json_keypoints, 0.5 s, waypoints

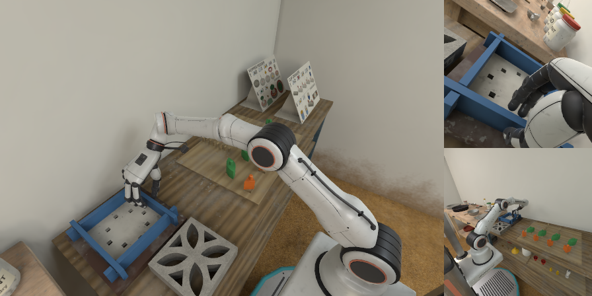R 715 247 78, -5 10 -99, -7 99 11, 29, tips 21 41 177, 33 91 179, 9 91 178, -15 59 85, -31 58 77. Base. Camera 165 440 736, 52 -58 -63, -74 -67 1
{"arm": {"points": [720.7, 234.8, 196.9, 716.4, 222.7, 75.1, 712.8, 271.2, 80.2], "thumb": [21.2, 41.0, 176.8], "index": [33.3, 91.4, 178.6], "middle": [8.7, 91.0, 177.7], "ring": [-14.5, 58.8, 84.6], "little": [-31.4, 58.2, 77.0]}, "base": [0.0, 0.0, 0.000]}

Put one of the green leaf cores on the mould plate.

{"arm": {"points": [715.2, 217.6, 250.0, 711.2, 206.2, 128.3, 707.3, 253.5, 133.3], "thumb": [21.0, 41.1, 176.8], "index": [33.3, 90.6, 177.6], "middle": [8.8, 91.5, 177.7], "ring": [-14.5, 57.2, 93.2], "little": [-30.7, 56.8, 83.1]}, "base": [-0.1, -0.1, 0.000]}
